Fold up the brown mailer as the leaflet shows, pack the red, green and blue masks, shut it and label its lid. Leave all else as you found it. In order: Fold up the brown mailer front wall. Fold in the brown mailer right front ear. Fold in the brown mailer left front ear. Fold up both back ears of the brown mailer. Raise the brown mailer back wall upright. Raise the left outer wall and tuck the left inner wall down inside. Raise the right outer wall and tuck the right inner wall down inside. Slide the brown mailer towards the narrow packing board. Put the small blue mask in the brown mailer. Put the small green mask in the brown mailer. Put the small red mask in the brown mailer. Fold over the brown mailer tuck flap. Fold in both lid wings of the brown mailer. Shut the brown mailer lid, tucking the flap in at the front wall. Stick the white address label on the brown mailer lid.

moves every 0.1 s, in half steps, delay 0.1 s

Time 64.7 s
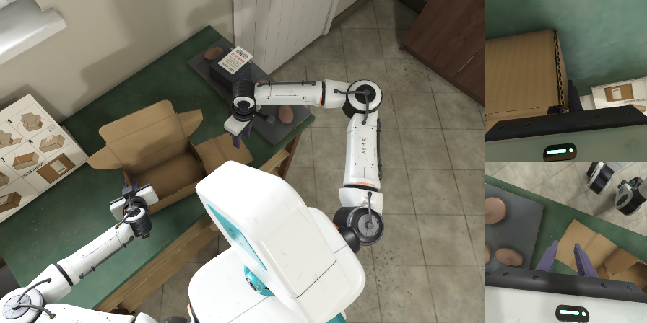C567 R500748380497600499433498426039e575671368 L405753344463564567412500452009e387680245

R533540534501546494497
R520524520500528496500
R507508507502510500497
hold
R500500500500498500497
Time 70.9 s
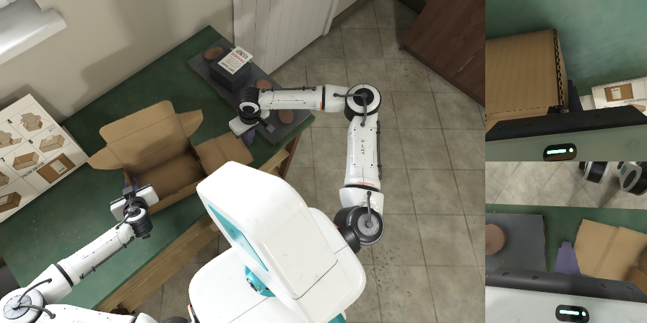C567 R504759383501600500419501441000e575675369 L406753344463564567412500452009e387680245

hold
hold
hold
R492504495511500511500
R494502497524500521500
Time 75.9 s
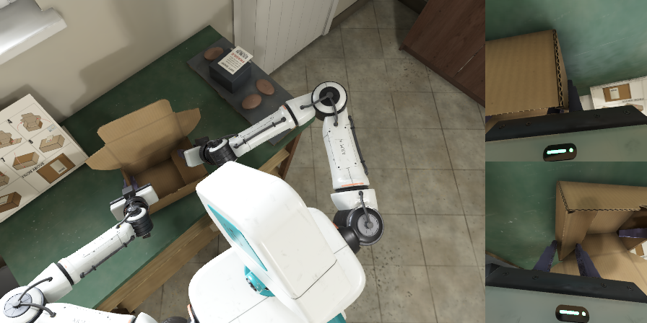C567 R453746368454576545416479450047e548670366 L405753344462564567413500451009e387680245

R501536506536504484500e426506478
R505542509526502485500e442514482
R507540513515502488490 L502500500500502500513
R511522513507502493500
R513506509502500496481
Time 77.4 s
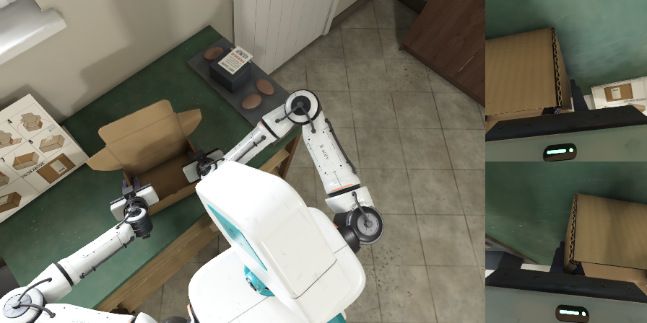C567 R456755371465571561413500450009e537672363 L406753344463564567412500452022e387680245

hold
R500500502510498505508 L501504494500498500500
R500500502517498508500 L503508488500496500500
R500510504517500506500 L503512492502496502500
R499518506516500504500 L500514498502498504500
R502522504512500501508 L498520498501500506500
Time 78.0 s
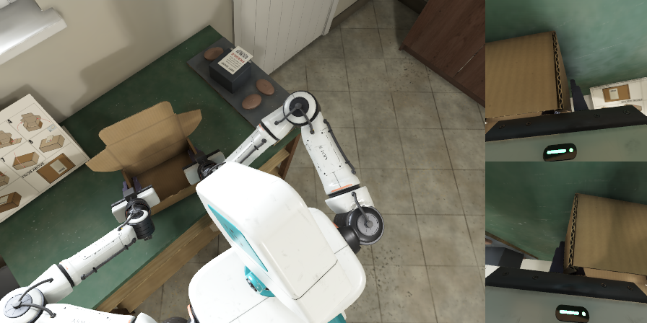C567 R455754371462565566414501449010e536674363 L406754343461563567414499450022e387681246

R504526504512500501500e477518492 L498524500503500508500
R504532504514500499500 L498528500505500509500
R504536504514500497512 L498532502505500509500
R504536504514500499500 L498534500505500509500
hold
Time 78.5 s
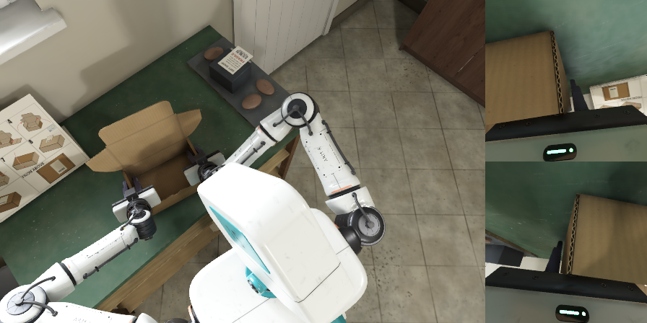C567 R455754372462564567414503449022e535673362 L406754343460563567413496451022e387681247

R501536506516502504500 L496536502509498509500
R501538508518502504500 L494538501511496511500
R501540508518502504500
R503538506 L494540499
R504528504512504505500e473534489 L496530498506496503500e503518512
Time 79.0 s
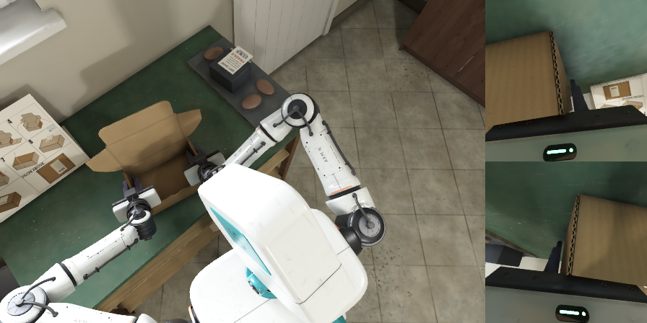C567 R455755372462564566415503448022e535673363 L406754343460562568412496452022e387681246

R504514502508504505500e490510497 L498518496504494498500
R504500502506504505500 L496502496504494500500
R502488502505504507497 L498486498504496500497
R500486500 L500484500506498501496
hold
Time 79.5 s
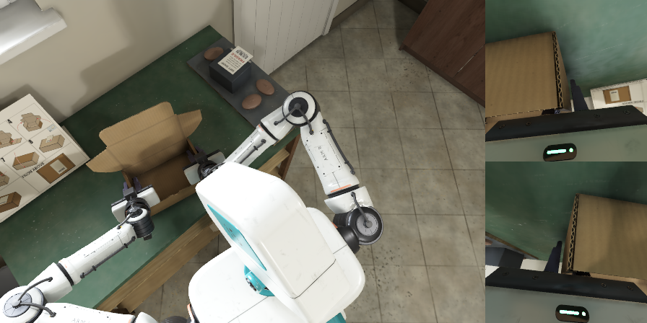C567 R456754371461564566414500450020e536673363 L406753342462565566413500450021e387679245

R500498500500500500497 L500502500500500500497
hold
R500500500498500500497 L500500500500500500497
L500500500
R500502502500500500497 L500500500500500500497
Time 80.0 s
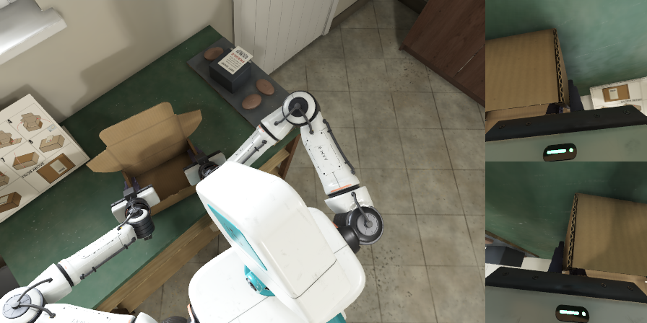C567 R456753371461564566414500450013e536673363 L406752342462564566413500450012e387679245

hold
R500502500500500500497 L500500500500500500497
hold
R500502500
R502502504500498498500 L504502500500498500500
R512502523500490498500 L525502507500488500500
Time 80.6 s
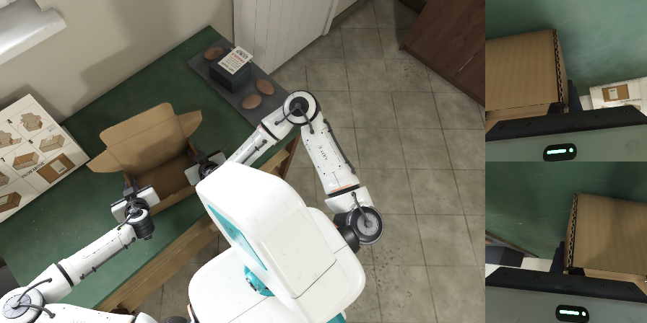C567 R456753371461564566414500449009e537673363 L406752342461564566414500449009e387679246

R522502542500482500500e564486521 L549502513500478500500
R525502551500476500500e576484520 L561502514500474500500
R523502549500476500500e577490516 L563502513500472500500
R521502546500476500500e581502515 L565502515500474500500
R521502546498476500500e587518513 L565502517500474500500
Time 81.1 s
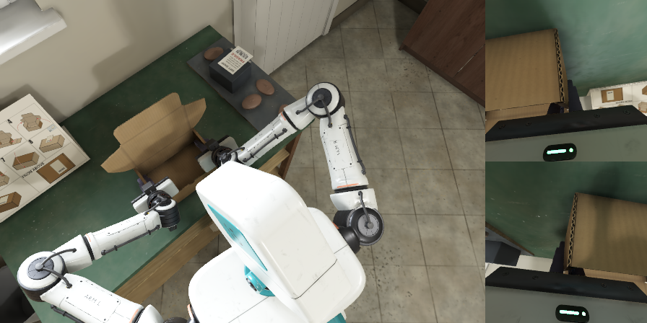C567 R462753383449564557426500433009e558670368 L419752345448564556426500432009e397682271

R519502546498476500500e580518506 L567502517500474500500
R519502546500476500500e574518502 L567502517502474500500
R521504546500474500500e565512497 L565502517502474500500
R519504544498476500516e551508495 L561502516500478500516e574508564
R513502528500486500500e528508497 L537500510500488500500e548496539
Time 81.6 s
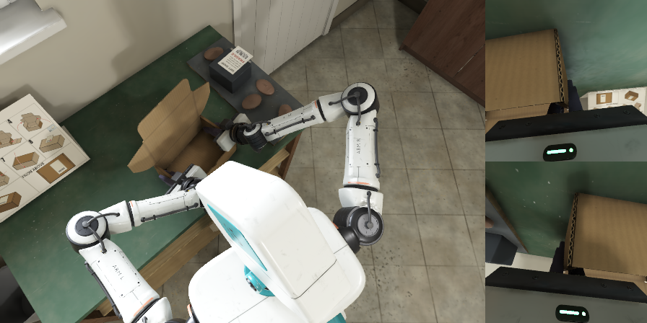C567 R468753397436564542445500416009e579673368 L436752349436564542445500416009e416687293

Re512504499
L500502500502500500500
R498494502500502500505 L500494500502500500505
R500462502e511486495 L502462500e504448502
R500426500e519466490 L500428500e510400497
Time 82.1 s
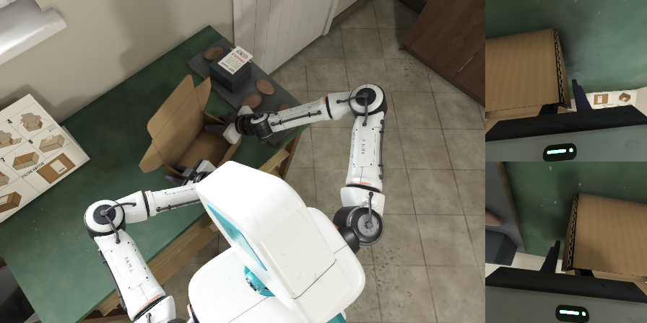C567 R469752399434564539449500414030e581673368 L440751350434564539449500414030e419682294

R500410498e521460488 L500410500e511388487
R500418500e515462488 L500416500e512404483
R500450500 L500450500e507442487
hold
hold
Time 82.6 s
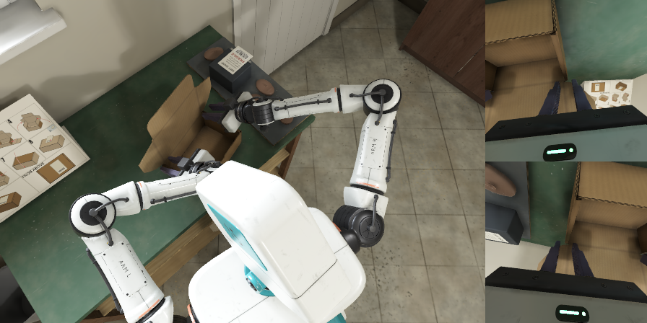C567 R470733399434564540448500414030e584665365 L440733350435564540448500414030e421662291

hold
R535498494492508495500 L496472481490524499500
R570496487487518493500e548498485 L494446461480548496500
R582492480485522492500e560508482 L493434451479556494500
R582496482483522490500e554508482 L493438451479558494500
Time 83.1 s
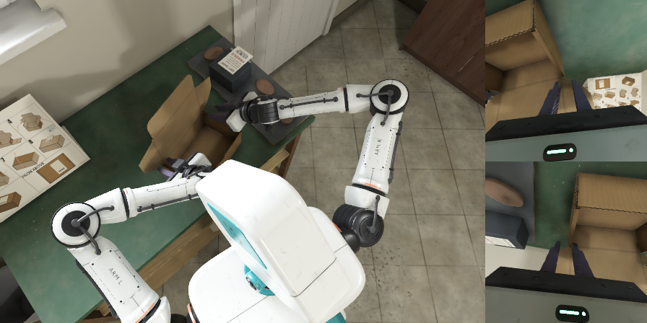C567 R479733397440569541441496419030e593665363 L439725344446569548430494429030e409655277

R582496484483522490500e551500477 L493440451477558494500
R582496482483522490500e549498475 L493440449477556494500
R584496483483522490500e545502475 L491438451477556494500
R584498485483524490500e545504475 L489438453478556496515
R583498491483526488500 L484442458480558496500
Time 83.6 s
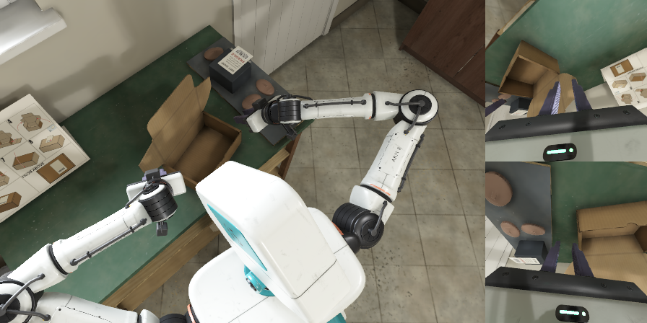C567 R502731392455580540425490434030e607666356 L436708331479582553403490478030e393655243

R585500497481526488540 L480444464482558496500
R582504507477530488540 L477450471488560497500
R579506516475534485540 L478452478494562497500
R568508527476536483540 L472454479496560498500
R559512536474536483534 L470456481496560496500
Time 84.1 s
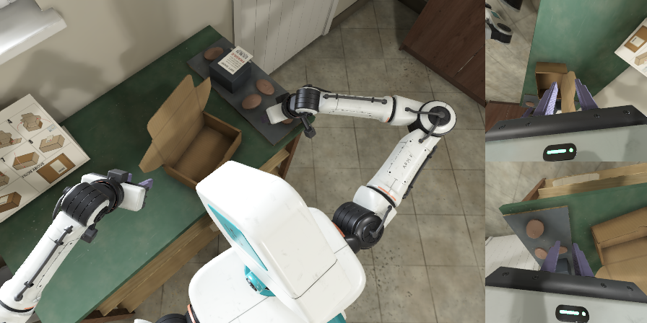C567 R524732394475591532409489460051e613667352 L431693322511588546406493534045e389663230

R552516546473536485500 L470456483496562496500
R545516553473536485500 L467456485496562498500e502494522
R545518555474536483500 L468454483496562498500e505488533
R539516550477534486500 L468456483496556498500e508486541
R523508531487520491500 L481474490498534498500e505490529
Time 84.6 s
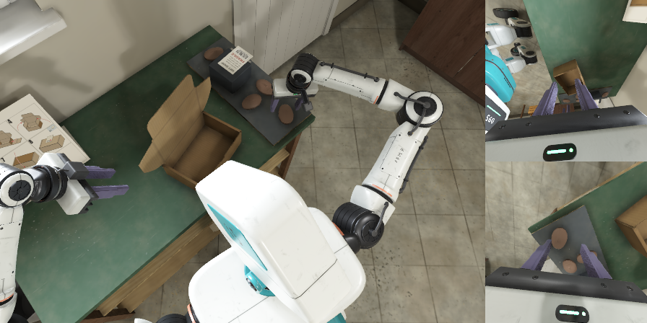C567 R537736407497599512400498495075e601664359 L422680317537588529440499580045e390662237

R509502511 L494492497500512500500
hold
hold
hold
hold
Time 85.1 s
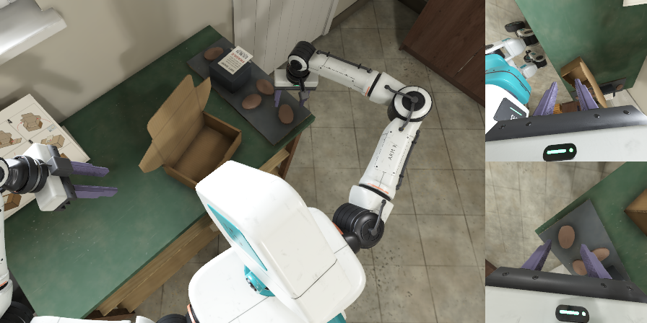C567 R539737409500600509400500501075e600664359 L420678316541588524449500586045e390662238

R499536506500494500497
R499570512500488500500
R499572510500490502500
R499552506500494502500
R500542502500496500497e499524506
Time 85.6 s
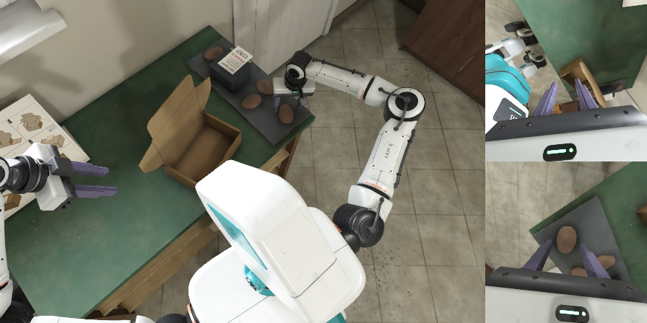C567 R539751411499600508400500494072e599669361 L420678316540588525449500586045e390662238

R500536502e504530504
R500522500502500500497e504520502 L500500500
R500506500
hold
R500500500500500500497
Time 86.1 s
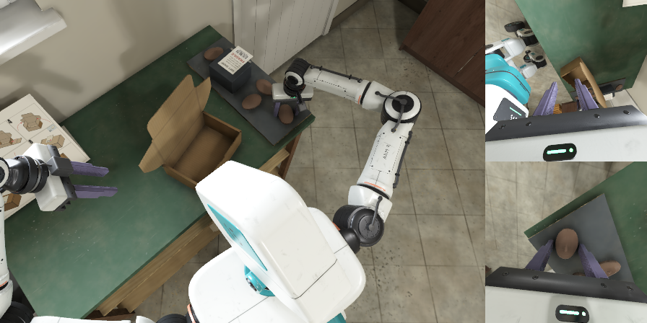C567 R539756411499600509400500493066e599673362 L420678316540588525449500586045e390662238

hold
R500500500500500500497
hold
R500500500500500500497
hold
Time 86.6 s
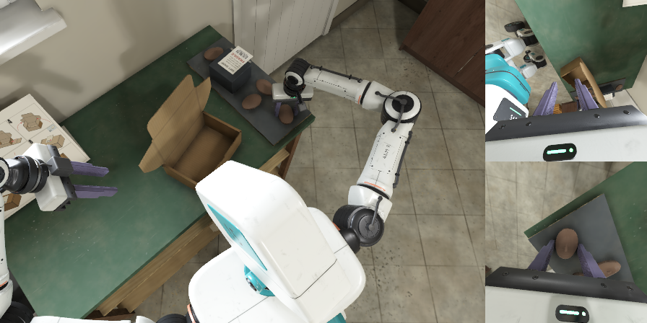C567 R539756411499600509400500493057e599673362 L420678316540588525449500586045e390662238

R500500500500500500497
hold
R500500500500500500497
hold
R500496500
R500470500
R500444500
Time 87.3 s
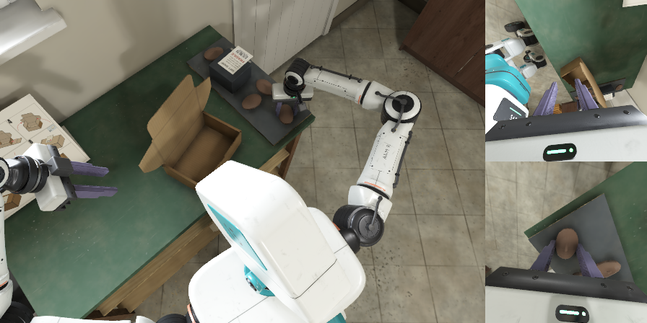C567 R539755411499600509400500493054e599672362 L420678316540588524449500586045e390662238

R498432500
R500432500
R500432500e499474494
R500438500e494474495
R500462500
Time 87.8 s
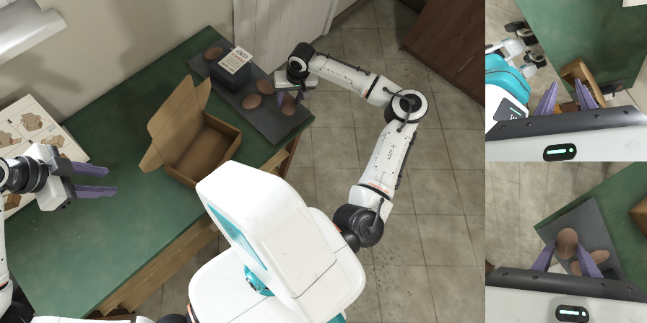C567 R539736411499600509400500493054e600666360 L420678316540588524449500586045e390662238

R500488500
hold
R500500500
R497500494500496500500
R476498463500480500500
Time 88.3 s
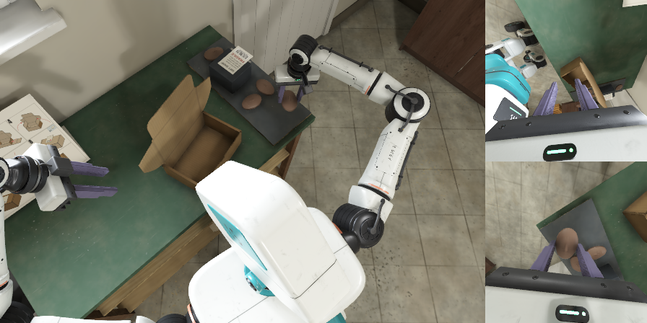C567 R539733411499600509400500492054e600666360 L420678316540588525449500586045e390662238

R455494431500462500500
R444492416500454500500
R441492415498452500500e486486503
R430494422498456500500e471480507
R421496429500462500500e459480512
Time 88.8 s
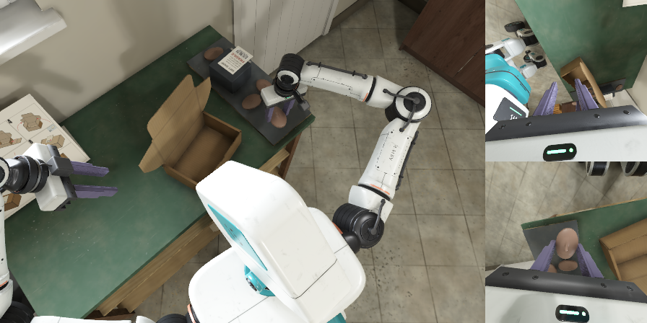C567 R523731390496600508411500453054e597663360 L420678316540588524449500586045e390662238

R414498439500468500500e442480516
R411498446498474500500e430482517
R406498452498480502500e420484516
R404498458498482502500e416486511
R402498460500480502500e411488507
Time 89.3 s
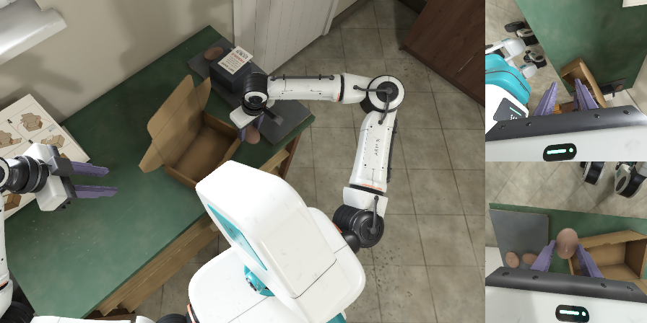C567 R498731375495600506425500434054e577658364 L420678316540588524449500586045e390662238

R401498462500480502500e409492503
R404498460500480502500e410494497
R404498460500480500500
R404498460500480500500
R404502460500480502500
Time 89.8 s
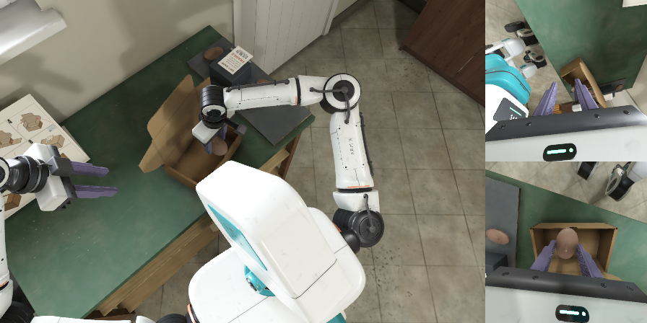C567 R471730364494600505440500420054e550657363 L420678316540588524449500586045e390662238

R409516464500482502500e416512479
R418536473500484502500e424518478
R445566488
R472590503
R487586509
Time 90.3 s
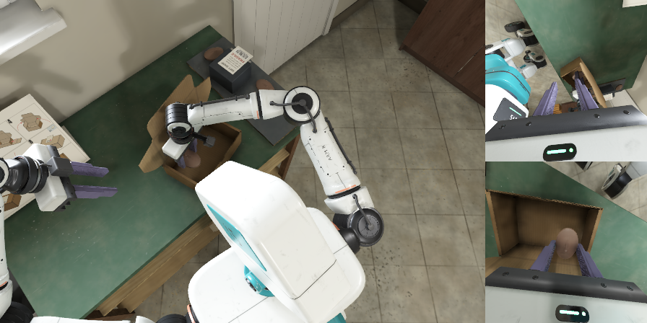C567 R453744359493600504449500414054e532666359 L420678316540588525449500586045e390662238

R491568505
R496552502
R500542502502500500511
R502526502
R500508500
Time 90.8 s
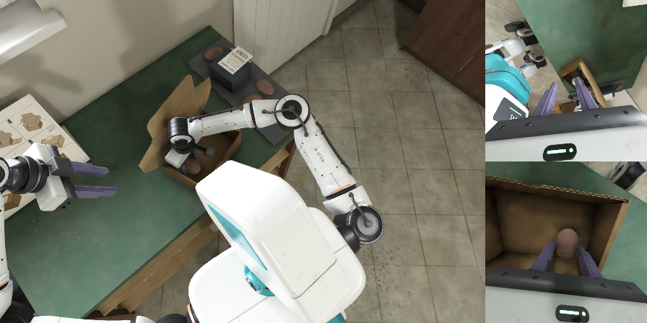C567 R452758360493600505449500414054e530673360 L420678316540588525449500586045e390662238

hold
hold
hold
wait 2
R502456498e508472497
R504414496e517452496
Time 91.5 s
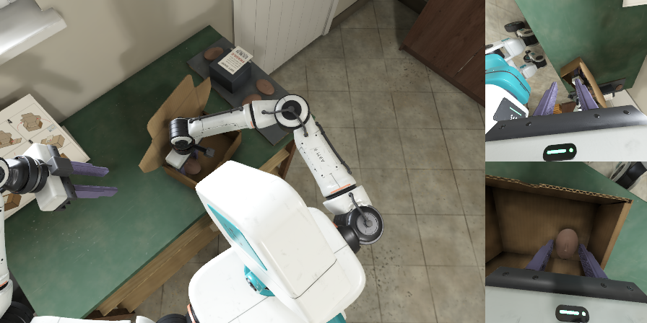C567 R452754359493600505449500414065e531671360 L420678316540588524449500586045e390662238

R511398495e521444494
R518406498498498500500e524450497
R532424517498490500500
R550446541500484500500
R560474561500478500500
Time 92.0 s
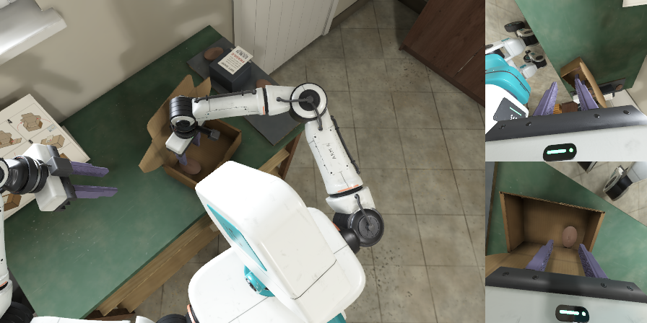C567 R460731363492600504455500411065e540660361 L420678316540588525449500586045e390662238

R565492571500476498500
R565502575500474498500e558514520
R565504575500474500500e557510516
R567504575500474500500e555512514
R567502575500474500500e549514511
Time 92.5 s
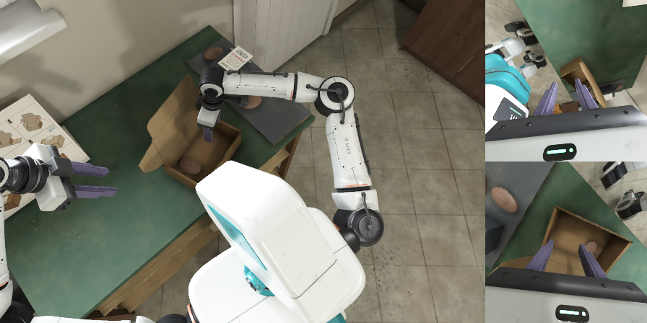C567 R478731383491600502478500403065e557663366 L420678316540588525449500586045e390662238

R564502577500474498500
R562504577500472498510
R560506577500466500500
R560510579502460500500
R558514580502454500500e508516505
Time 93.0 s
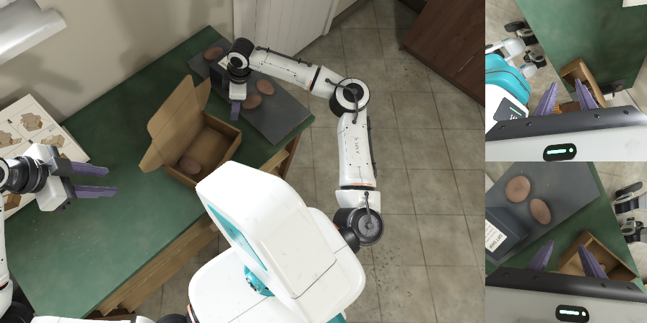C567 R495732405491600499508499400073e566669368 L420678316540588525449500586045e390662238

R554518580500446500500e492516503
R552520582502442500500
R546522577502444498500
R527514547502466498500
R506504515502488500500
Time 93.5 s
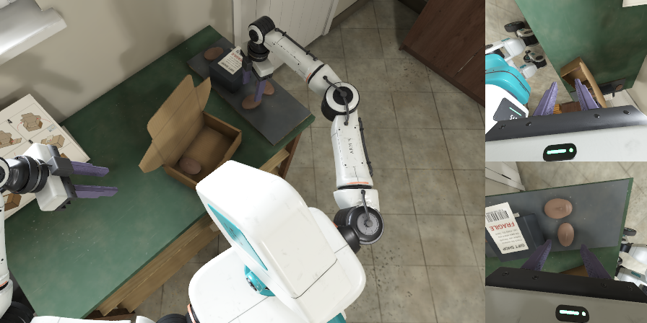C567 R508737424493600494551499414075e560674369 L420678316540588525449500586045e390662238

hold
hold
R496536498502490498497
R495570493500482500500
R495572493500484500500
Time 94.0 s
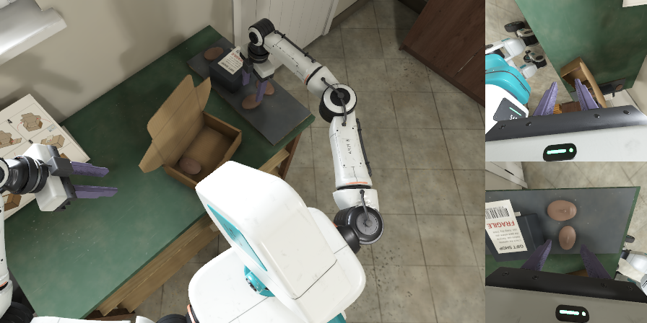C567 R507745423493600495558500418074e560678370 L420678316540588525449500586045e390662238

R496552496500490500497
R496540496500494500497
R498536498500498500497e500512500
R500522500500500500497e502504498
Re502502498
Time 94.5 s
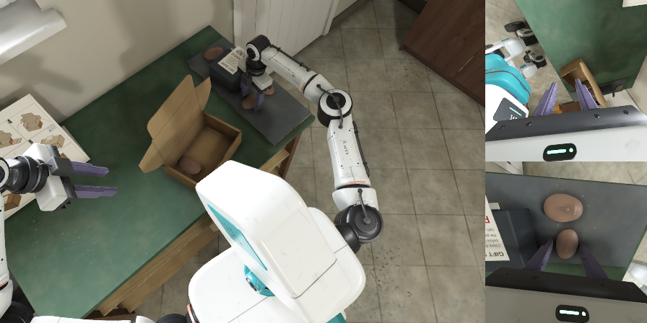C567 R507756423494600494562499421066e560683370 L420678316540588525449500586045e390662238

hold
R500500502500500500497
hold
R500500500500500500497
hold
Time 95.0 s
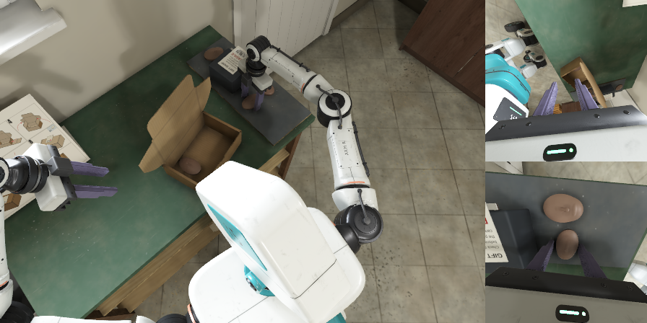C567 R507756423493600494562500421060e560683370 L420678316540588525449500586045e390662238

R500500500500500500497
hold
R500500500500500500497
hold
R500500500500500500497
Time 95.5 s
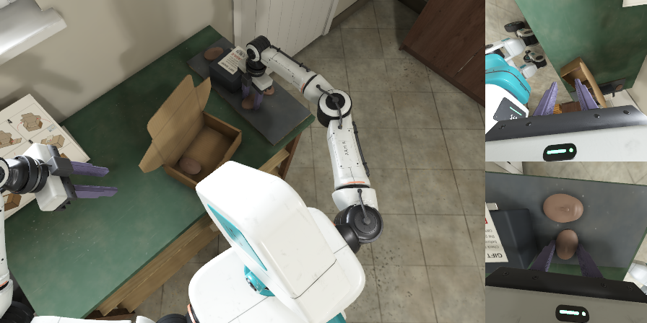C567 R507756423493600494562500421054e560683370 L420678316540588525449500586045e390662238

hold
R500496500
R500472500
R500444500
R500430500
R500430500
R500432500e495466493
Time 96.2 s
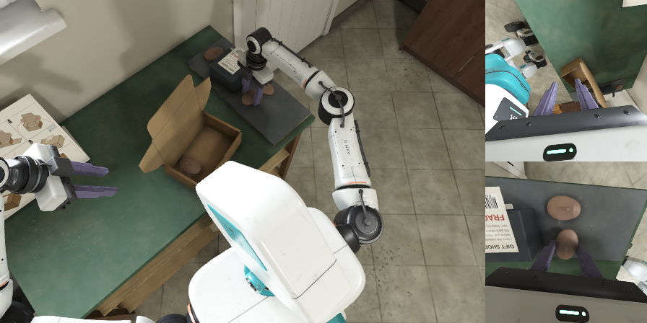C567 R507744423493600494562500421054e560677370 L420678316540588525449500586045e390662238

R500438498e493464493
R500462500
R500488500500500500500
hold
hold
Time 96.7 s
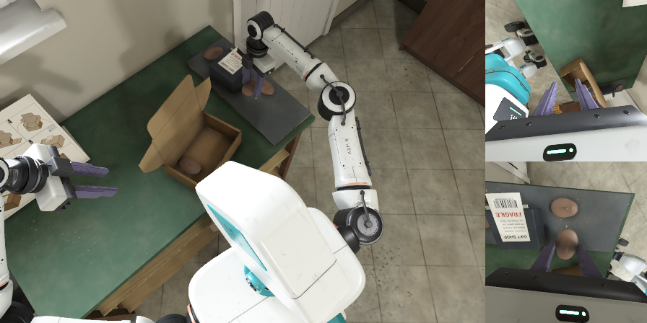C567 R507733423493600494562500421054e559672369 L420678316540588524449500586045e390662238

R484498476500522500500
R469496450500542500500
R464494440500548500500
R464494442500548500500
R460494440498550500500
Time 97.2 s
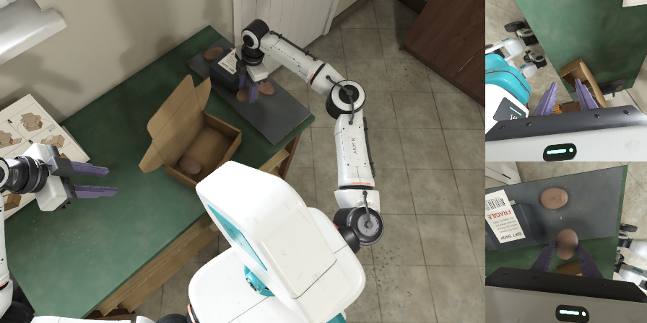C567 R500732413492600497536500407054e566670369 L420678316540588525449500586045e390662238

R457494433498550500500e505480494
R451494427500548500500e497478494
R446496420500548502500e488480495
R441498415498546502500e474484495
R439496415498544500500e463480492
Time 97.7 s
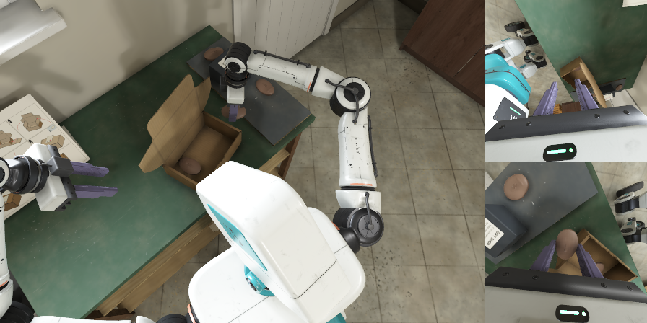C567 R487731393491600501491501400054e563665367 L420678316540588524449500586045e390662238

R439496415498542500500e455478489
R441500415498542500500e451480487
R444514420500540500500e449488487
R451532431500534500500e453498489
R470564459498520502500e468516499
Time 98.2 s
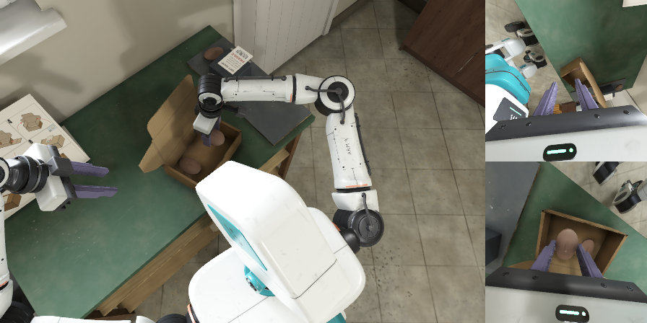C567 R471733370493600505454501411054e549660364 L420678316540588524449500586045e390662238

R488590485
R498588498
R500570498
R500554500
R500544502500500500511
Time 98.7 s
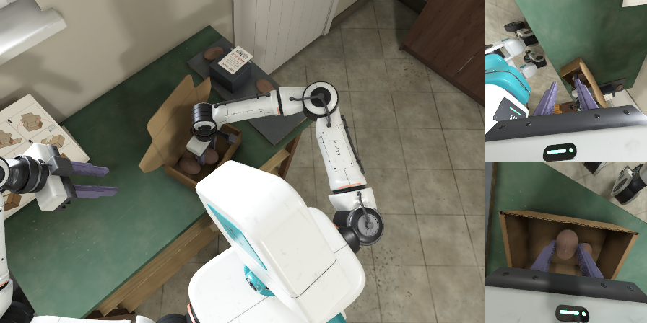C567 R468753366493600504449500414054e546670366 L420678316540588525449500586045e390662238

R500526502
R502512500
hold
hold
hold
